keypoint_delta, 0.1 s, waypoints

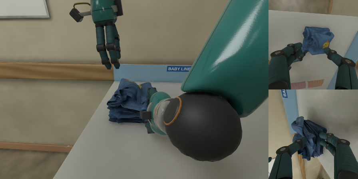R 47 204 310, -10 49 86, 7 87 -49, 31, tips 0 -25 145, 12 24 146, -12 24 147. L -55 61 357, 13 98 14, 7 -15 99, 60, tips 0 39 145, 12 -38 146, -12 -38 147. Base. Head 0 24. Camera 1072, 0 41 91, 100 0 0

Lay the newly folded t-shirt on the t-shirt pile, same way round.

R501499501500504498499496502t500503499i500498499m500497499 L500499498500499507500501498t500500500i500500500m500500500 B500500500 E503503
